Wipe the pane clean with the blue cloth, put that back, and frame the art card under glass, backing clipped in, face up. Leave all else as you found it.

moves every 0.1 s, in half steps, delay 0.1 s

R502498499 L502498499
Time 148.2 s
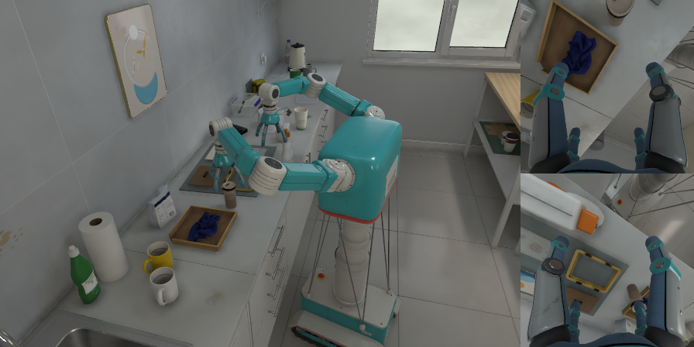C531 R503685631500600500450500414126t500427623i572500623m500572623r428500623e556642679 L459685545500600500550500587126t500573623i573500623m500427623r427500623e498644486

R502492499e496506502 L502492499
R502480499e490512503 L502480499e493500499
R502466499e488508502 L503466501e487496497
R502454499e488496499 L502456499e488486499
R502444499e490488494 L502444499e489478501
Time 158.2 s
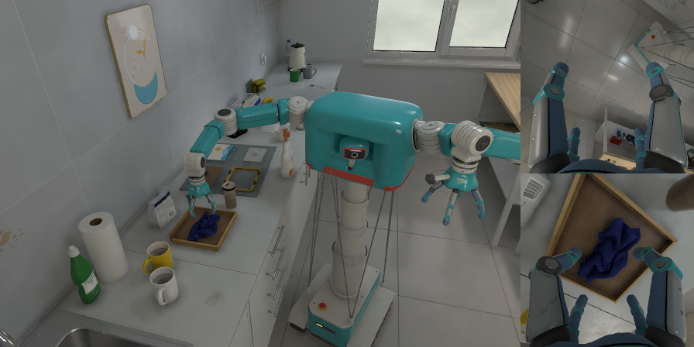C531 R430718548500600500588500453094t500446623i553500624m500554623r447500624e455655616 L625657455501600500418501557126t500573623i573500623m500427623r427500623e685630483

hold
hold
R503520501t500506500i498500500m500498500r502500500
R503542501t500508500i496500500m500496500r504500500e502516495
R503558501t500506500e503522494
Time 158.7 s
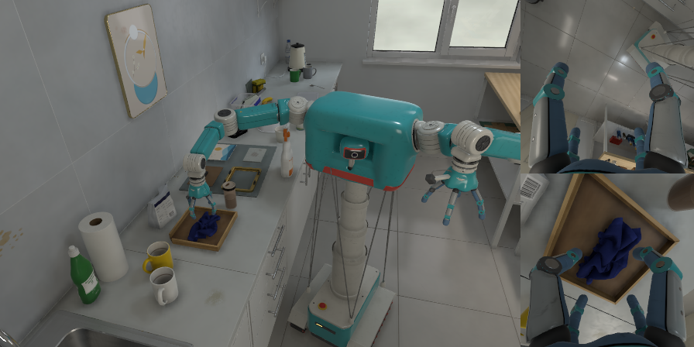C531 R430721548500600500588500453091t500449623i553500623m500553623r447500623e455656616 L625657455501600500418501557126t500573623i573500623m500427623r427500623e685630483

R502562499t500502500i496500500m500496500r504500500
R503560501i496500500m500496500r504500500
R500552500i496500500m500496500r504500500
R501544502t500501500i496500500m500496500r504500500
R501536502t500503500i495500500m500495500r505500500
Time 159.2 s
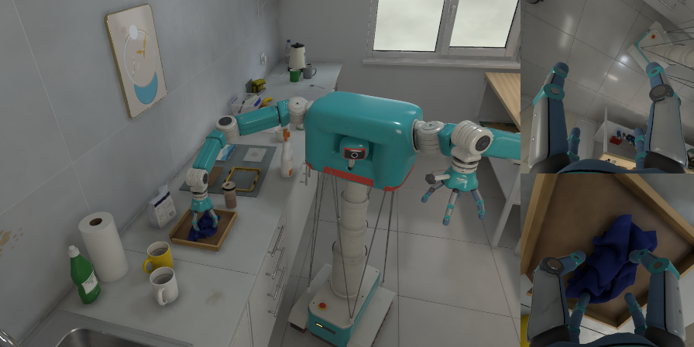C531 R431737548500600500588500453081t500453623i547500623m500547623r453500623e457663613 L625657455501600500418501557126t500573623i573500623m500427623r427500623e685630483

R501520502t500504500i495500500m500495500r505500500
Rt500504500i495500500m500495500r505500500
Rt500505500i495500500m500495500r505500500
Rt500505500i495500500m500495500r505500500
Rt500505500i495500500m500495500r505500500
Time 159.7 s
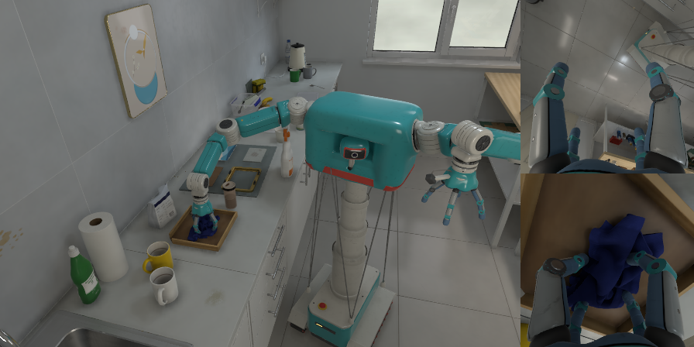C531 R431741548500600500588500453069t500459623i543500623m500540623r459500623e457666612 L625657455501600500418501557126t500573623i573500623m500427623r427500623e685630483

Rt500505500i495500500m500495500r505500500
Rt500505500i495500500m500494500r505500500
Rt500505500i495500500m500494500r505500500
Rt500506500i495500500m500494500r505500500
Rt500506500i495500500m500494500r506500500
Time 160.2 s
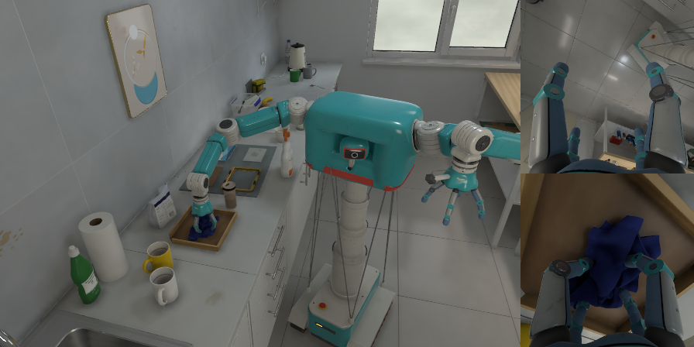C531 R431741548500600500588500453054t500466623i538500623m500533624r464500623e457666612 L625657455501600500418501557126t500573623i573500623m500427623r427500623e685630483

Rt500506500i495500500m500494500r506500500
Rt500506500i495500500m500494500r506500500
Rt500506500i495500500m500494500r506500500
Rt500506500i495500500m500494500r506500500
Rt500506500i495500500m500494500r506500500
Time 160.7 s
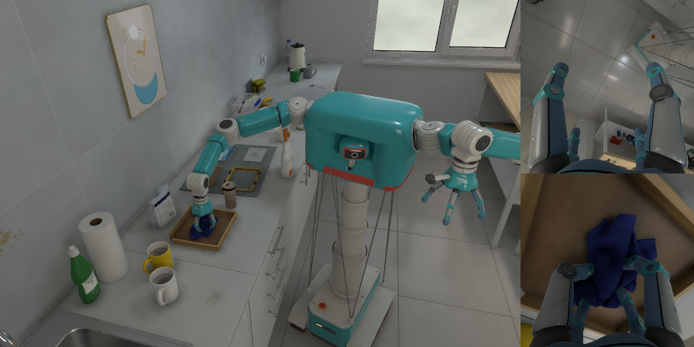C531 R431741548500600500588500453036t500475623i533500623m500525624r471500624e457666612 L625657455501600500418501557126t500573623i573500623m500427623r427500623e685630483

Rt500506500i495500500m500493500r506500500
Rt500506500i495500500m500493500r506500500
R501500502t500506499i495500500m500493499r506500499
Rt500506499i495500500m500492499r506500499
Rt500506500i495500500m500492499r506500500
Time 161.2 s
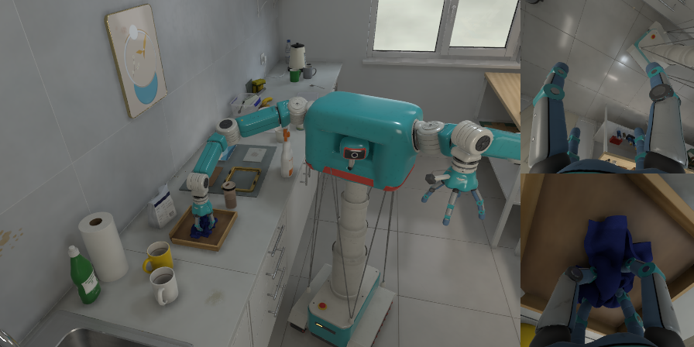C531 R431741548500600500588500453021t500483623i528500623m500518624r477500624e457666612 L625657455501600500418501557126t500573623i573500623m500427623r427500623e685630483

Ri495500500m500492499r506500500
Rt500506499i495500500m500491498r506500499
Rt500505499i494500500m500496498r508500499
Rt500503499i494500500r508500499
Ri493500500r503500499
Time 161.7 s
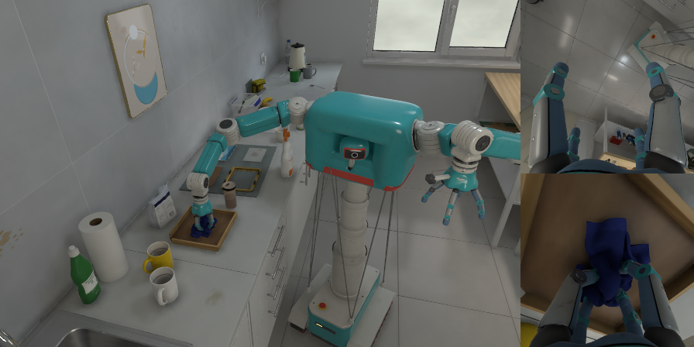C531 R431741548500600500588500453017t500486625i524500624m500516625r480500625e457666612 L625657455501600500418501557126t500573623i573500623m500427623r427500623e685630483

R501502502i493500499
R501498502i492500499
R501476502t500512494i486500494m500483492r517500493
R501450502t500520489i475500486m500472483r528500485
R500422500t500525483i468500478m500465474r535500476
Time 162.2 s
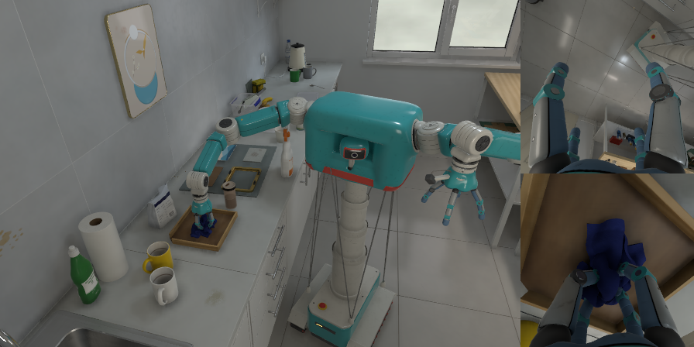C531 R431738548500600500588500453014t500488624i519500624m500515625r483500624e457665612 L625657455501600500418501557126t500573623i573500623m500427623r427500623e685630483

R501406502t500523484r532500477
R499398503i472500481r531500478e494446510
R497392504m500467476
R497392504
R497400504
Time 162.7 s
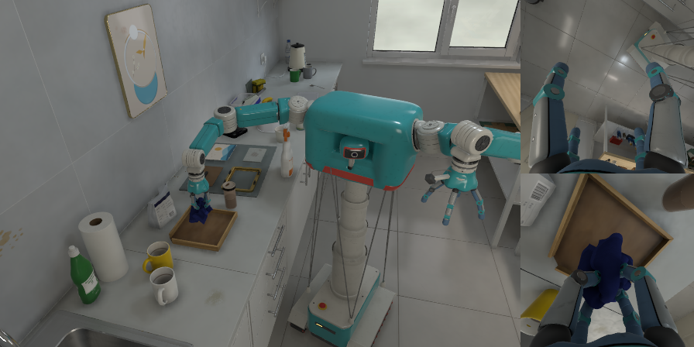C531 R430712548500600500588500453011t500490623i516500622m500514624r485500623e455652616 L625657455501600500418501557126t500573623i573500623m500427623r427500623e685630483

R499416503
R498438501
R498466501
R501488502
hold
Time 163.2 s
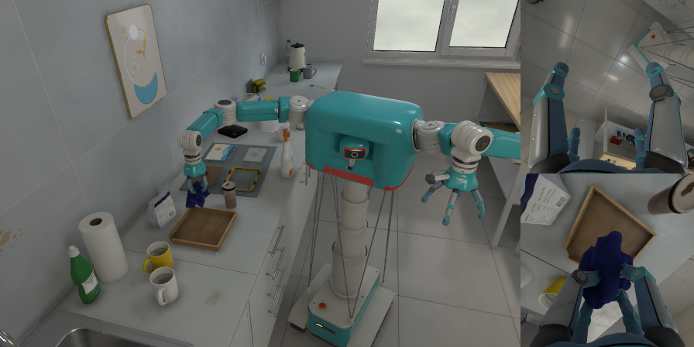C531 R429696548500600500588500453011t500490623i516500622m500514624r485500623e455645616 L625657455501600500418501557126t500573623i573500623m500427623r427500623e685630483

hold
hold
hold
hold
R501500502
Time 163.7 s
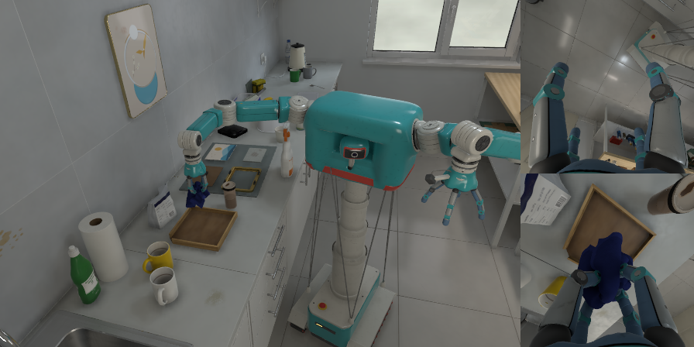C531 R429696548500600500588500453011t500490623i516500622m500514624r485500623e455645616 L625657455501600500418501557126t500573623i573500623m500427623r427500623e685630483

hold
hold
hold
hold
hold
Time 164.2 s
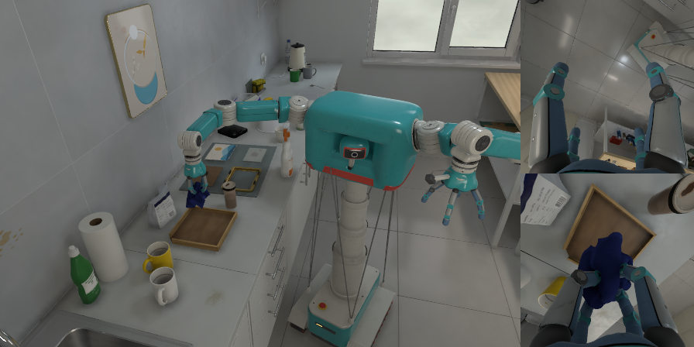C531 R429697548500600500588500453011t500490623i516500622m500514624r485500623e455645616 L625657455501600500418501557126t500573623i573500623m500427623r427500623e685630483

R497496504 L499496503 B499502497
B498502487
B497502471
R501496506 L500496504 B496501456
B495499446
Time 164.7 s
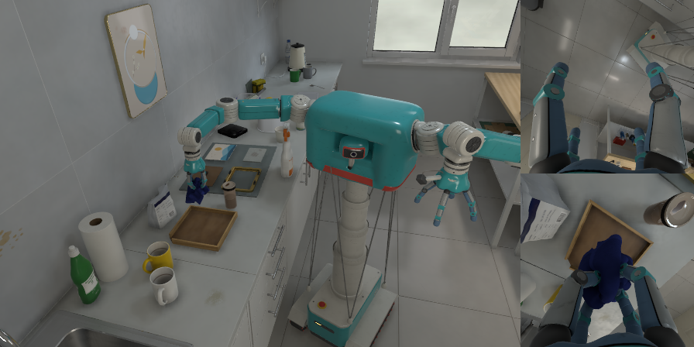C531 R428696559500600500585500447011t500490623i516500622m500514624r486500623e457645622 L617657453501600500421500562126t500573623i573500623m500427623r427500623e681630479

L497500499 B495498439
R498498501 L497500499 B495496432
R499498503 B495494431
B495492435
B496490442
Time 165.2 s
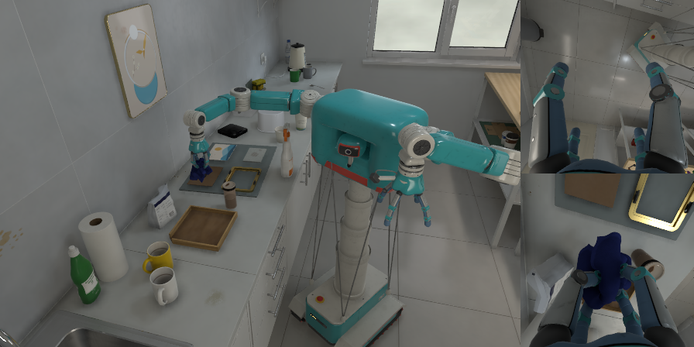C531 R427696599500600500571500430010t500490623i516500622m500514624r486500623e470645653 L587657453501600500437501578126t500573623i573500623m500427623r427500623e656630464

B497488453
L500498500 B498486467
R501496497
R502496499 L505498502
R503496496 L507496501
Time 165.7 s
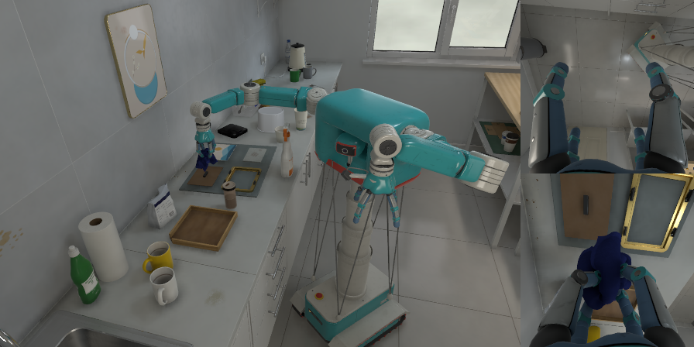C531 R430697618500600500563500422010t500491623i516500622m500514624r486500623e481645670 L572657455501600500447501585126t500573623i573500623m500427623r427500623e639630457

hold
hold
L500498500
R501498502
hold
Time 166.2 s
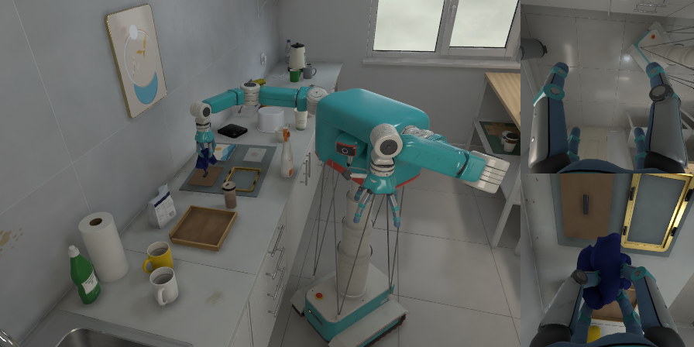C531 R430696618500600500563500422010t500491623i516500622m500514624r486500623e481645670 L573657455501600500447501585126t500573623i573500623m500427623r427500623e639630457

hold
B500500500
hold
R511498517500506500500
R526498538500514500500
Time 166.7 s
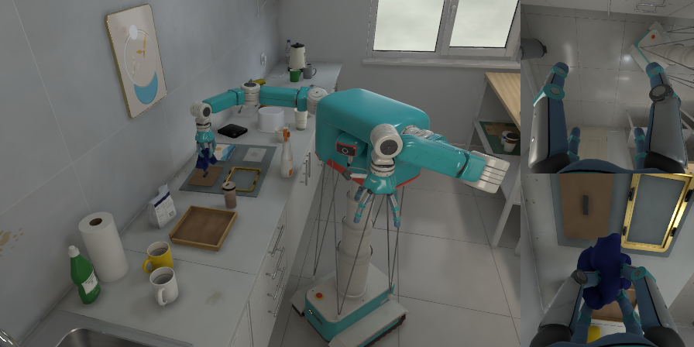C531 R430696618500600500562500422010t500491623i516500622m500514624r486500623e481645670 L573657455501600500447501585126t500573623i573500623m500427623r427500623e639630457

R543500566500522500500
R555502589500528500500
R564502602500534500500
R568502605500536500500
R568502605500534500500t500521486
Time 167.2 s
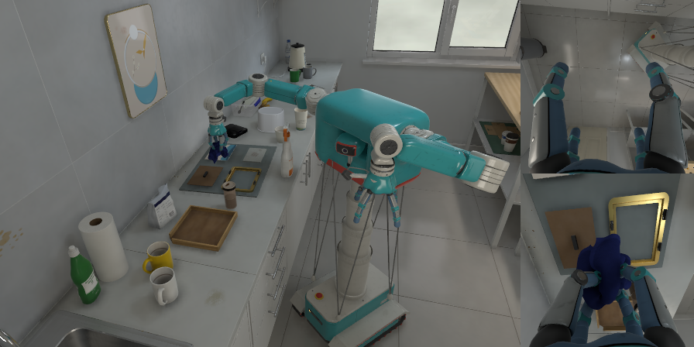C531 R443698639500600500542500409010t500491622i516500622m500514624r487500623e490642691 L573657455501600500447501585126t500573623i573500623m500427623r427500623e639630457

R565502604500534500500
R566502606500536500500
R566502606500536500500
R566504606500534500500
R566504606499534498500
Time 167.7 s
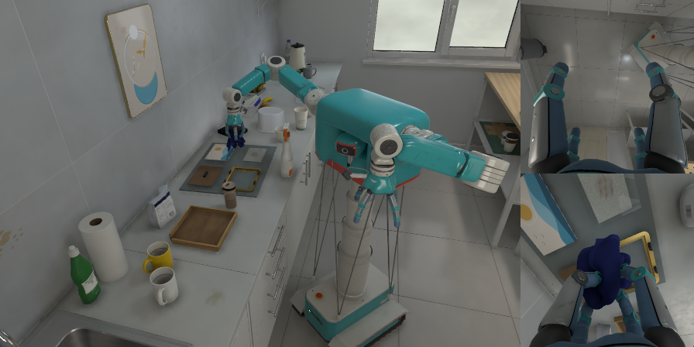C531 R460699665499600500514500401010t500491622i516500622m500514624r487500622e513629711 L573657455501600500447501585126t500573623i573500623m500427623r427500623e639630457

R565506604499534498500e591448523
R564510602500534500500e585458517
R557532588500530500500
R545558569502524499500
R527578543502514499500
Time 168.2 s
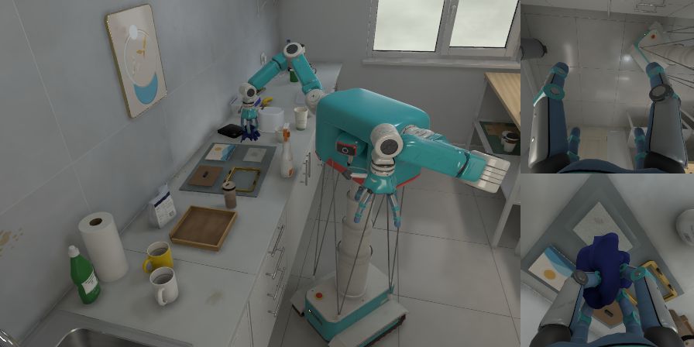C531 R478705693500600500482500402010t500491622i516500622m500514624r487500622e536615717 L573657455501600500447501585126t500573623i573500623m500427623r427500623e639630457

R510586520500506500500
R501588506
R501584502
R501570502
R500550500
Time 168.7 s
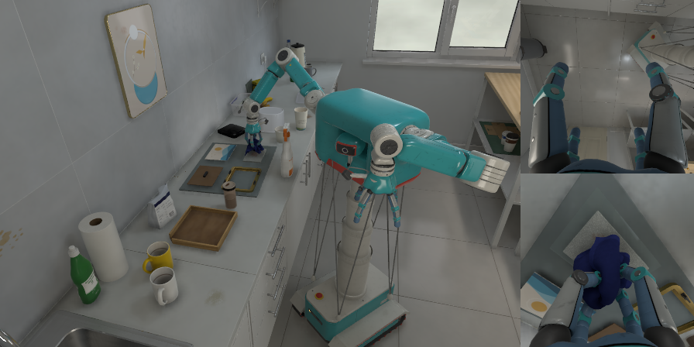C531 R480728697500600500478500402010t500491622i516500622m500514624r487500622e528621716 L573657455501600500447501585126t500573623i573500623m500427623r427500623e639630457

R500538500
R501532502
R501522502
R500508500
hold
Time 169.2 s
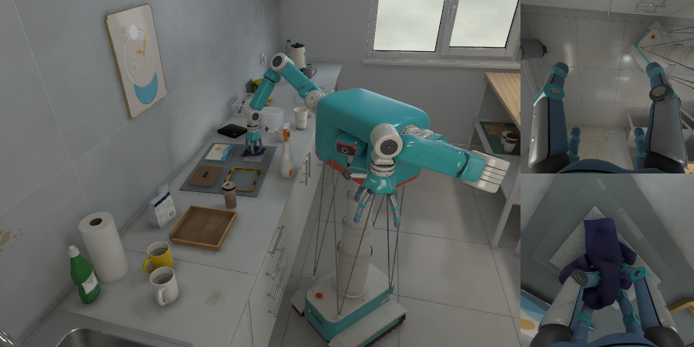C531 R480737698500600500478500402010t500491622i515500621m500514624r487500622e521626716 L573657455501600500447501585126t500573623i573500623m500427623r427500623e639630457

hold
hold
hold
hold
hold
R512502514
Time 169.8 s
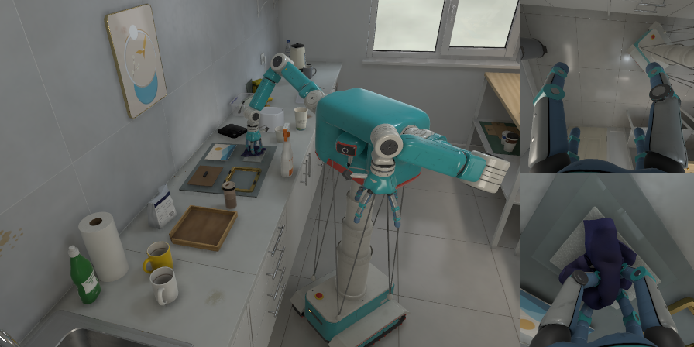C531 R480737698500600500478500402010t500491622i515500621m500514624r487500622e521626716 L573657455501600500447501585126t500573623i573500623m500427623r427500623e639630457

R524502533
R539502554
R549502565
R545502558
R532502540
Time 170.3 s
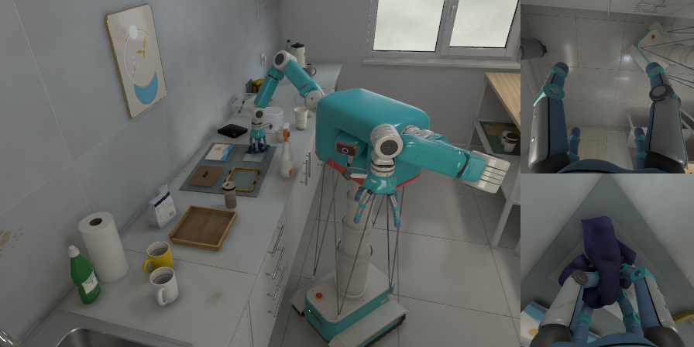C531 R486737705499600500478500402010t500491622i515500621m500514624r487500622e526623716 L573657455501600500447501585126t500573623i573500623m500427623r427500623e639630457

R514502506
R499502471
R484502430
R475502400
R471502387
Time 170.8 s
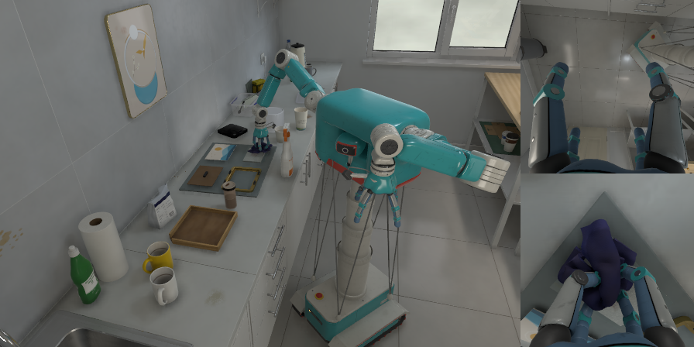C531 R490737705500600500478500402010t500491622i515500621m500514624r487500622e526622716 L573657455501600500447501585126t500573623i573500623m500427623r427500623e639630457

R473502390
R478502414
R487502444
R496502488
R506502529
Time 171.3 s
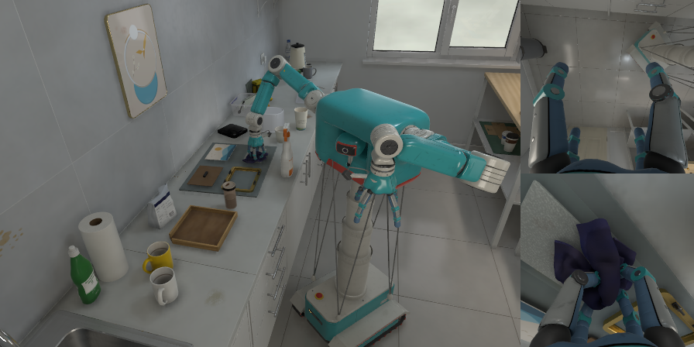C531 R483737681500600500478500402010t500491622i515500621m500514624r487500622e518629715 L573657455501600500447501585126t500573623i573500623m500427623r427500623e639630457

R515502573
R522502603
R525502618
R523502614e531482507
R518502592
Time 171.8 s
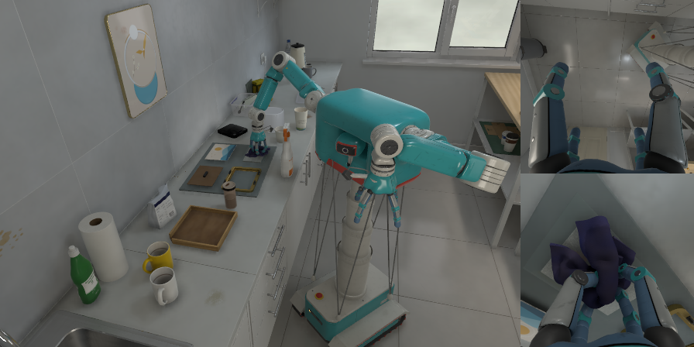C531 R487737699500600499478499402010t500491622i515500621m500514624r487500622e524623716 L573657455501600500447501585126t500573623i573500623m500427623r427500623e639630457

R512502559
R503502514
R492502472
R481502429
R475502400
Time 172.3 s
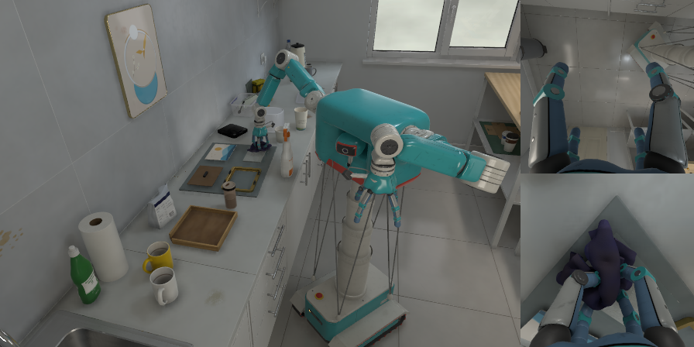C531 R489737711500600500478500402010t500491622i515500621m500514624r487500622e527622716 L573657455501600500447501585126t500573623i573500623m500427623r427500623e639630457

R472502389
R473502390
R477502413
R484500443
R493502486
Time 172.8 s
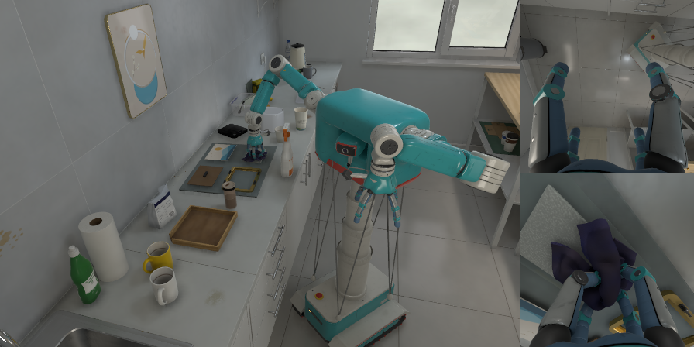C531 R482737683500600500478500402010t500491622i515500621m500514624r487500622e518629715 L573657455501600500447501585126t500573623i573500623m500427623r427500623e639630457

R501502520
R507502544
R511502560
R515502582
R518502596
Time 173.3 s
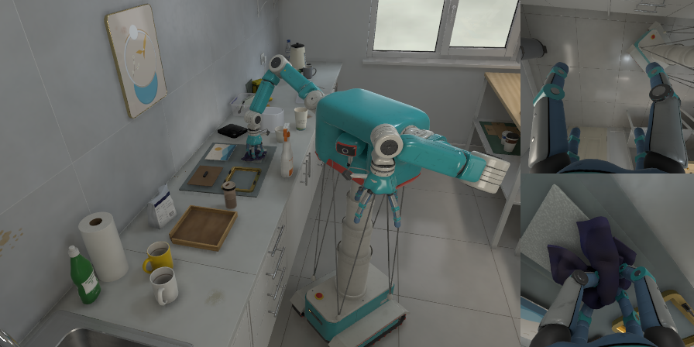C531 R482737688500600499478499402010t500491622i515500621m500514624r487500622e520628715 L573657455501600500447501585126t500573623i573500623m500427623r427500623e639630457

R514502567
R508502528
hold
hold
R505502527
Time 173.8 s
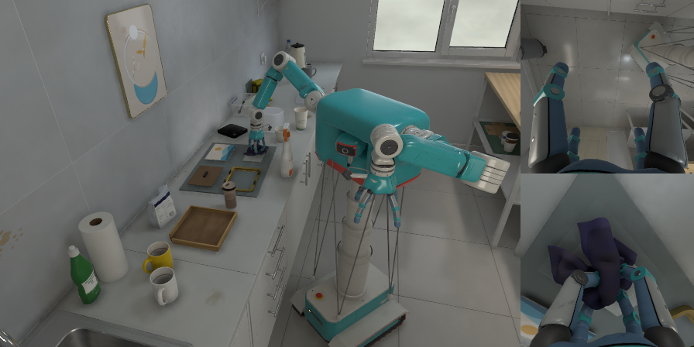C531 R484737701500600500478499402010t500491622i515500621m500514624r487500622e523624716 L573657455501600500447501585126t500573623i573500623m500427623r427500623e639630457

R508502541
R502502512
R491502469
R480502427
R475502403
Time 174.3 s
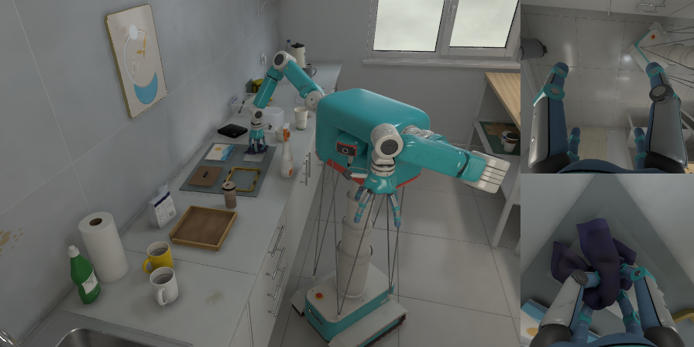C531 R484737703500600500478500402010t500491622i515500621m500514624r487500622e524624716 L573657455501600500447501585126t500573623i573500623m500427623r427500623e639630457

R477502413
R485500440
R496500488
R507502535
R515502578
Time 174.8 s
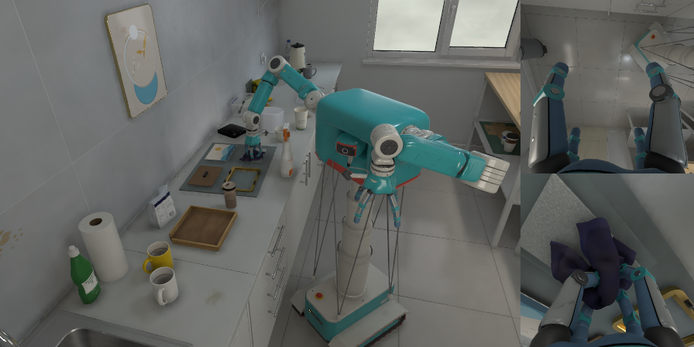C531 R480737686500600500478500402010t500491622i515500621m500514624r487500622e518629715 L573657455501600500447501585126t500573623i573500623m500427623r427500623e639630457

R519502598
R517502590
R513502568
R500502538
R489502513
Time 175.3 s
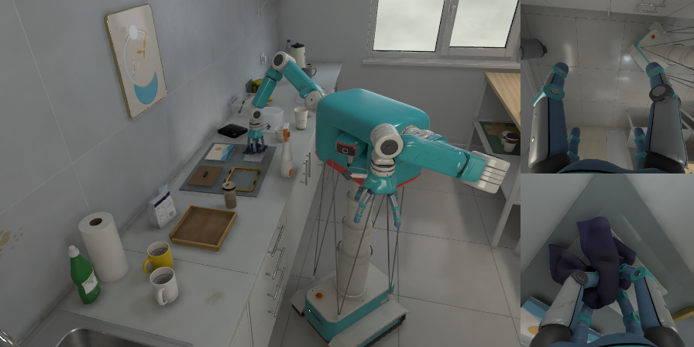C531 R483737706500600500478500402010t500491622i515500621m500514624r487500622e523624716 L573657455501600500447501585126t500573623i573500623m500427623r427500623e639630457

R485502483
R482502456
R478502423
R475502405
R478500414
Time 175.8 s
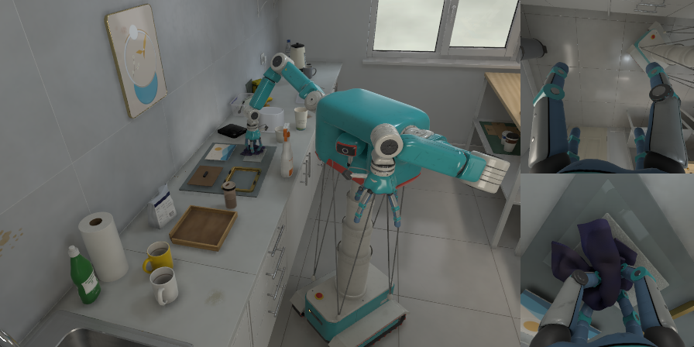C531 R479737699500600500478500402010t500491622i515500621m500514624r487500622e521627715 L573657455501600500447501585126t500573623i573500623m500427623r427500623e639630457

R484500438
R495502487
R507502535
R515502578
R520502600
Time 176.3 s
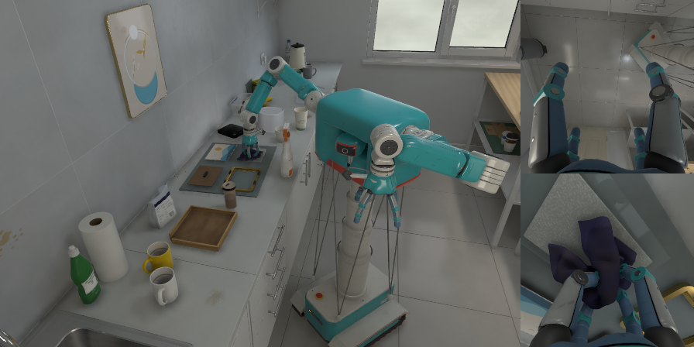C531 R476737689500600500478500402010t500491622i515500621m500514624r487500622e518630715 L573657455501600500447501585126t500573623i573500623m500427623r427500623e639630457

R517502590
R512502563
R501502515
R491502469
R480502427
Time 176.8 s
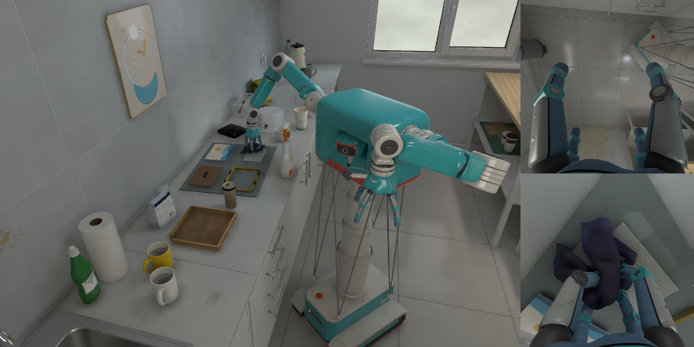C531 R479737706500600500478500402010t500491622i515500621m500514624r487500622e522625715 L573657455501600500447501585126t500573623i573500623m500427623r427500623e639630457

R475502405
R477500413
R485500436
R491502466
R498500488
